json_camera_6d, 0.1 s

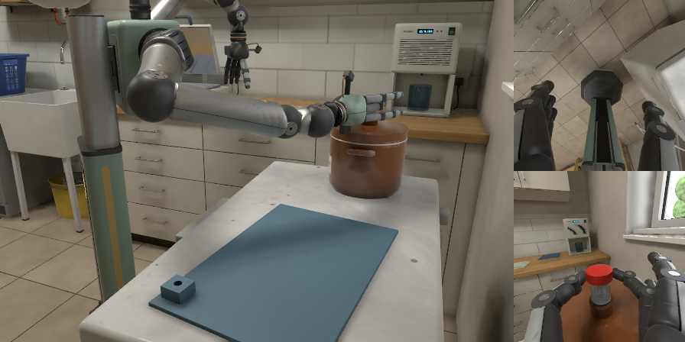R 296 -184 1073, 69 -30 66, 72 21 -66, 33, tips 0 -26 144, 23 77 145, 0 25 147, -23 78 145. L -67 -334 1538, 0 95 32, 44 29 -85, 126, tips 0 76 145, 23 -74 147, 0 -74 147, -23 -74 147. Base. Camera 1269, 0 -95 -32
{"right": {"position": [0.296, -0.184, 1.073], "rotation": [-0.060, -0.929, -0.365, 0.722, 0.212, -0.658], "gripper": 0.033, "thumb": [0.000, -0.026, 0.144], "index": [0.023, 0.077, 0.145], "middle": [0.000, 0.025, 0.147], "ring": [-0.023, 0.078, 0.145]}, "left": {"position": [-0.067, -0.334, 1.538], "rotation": [0.897, -0.145, 0.418, 0.442, 0.290, -0.849], "gripper": 0.126, "thumb": [0.000, 0.076, 0.145], "index": [0.023, -0.074, 0.147], "middle": [0.000, -0.074, 0.147], "ring": [-0.023, -0.074, 0.147]}, "base": [0.000, 0.000, 0.000]}

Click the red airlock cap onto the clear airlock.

{"right": {"position": [0.296, -0.183, 1.073], "rotation": [-0.059, -0.929, -0.365, 0.722, 0.213, -0.658], "gripper": 0.034, "thumb": [0.000, -0.027, 0.144], "index": [0.023, 0.078, 0.145], "middle": [0.000, 0.024, 0.146], "ring": [-0.023, 0.079, 0.145]}, "left": {"position": [-0.067, -0.334, 1.538], "rotation": [0.897, -0.146, 0.418, 0.443, 0.289, -0.849], "gripper": 0.126, "thumb": [0.000, 0.076, 0.145], "index": [0.023, -0.074, 0.147], "middle": [0.000, -0.074, 0.147], "ring": [-0.023, -0.074, 0.147]}, "base": [0.000, 0.000, 0.000]}
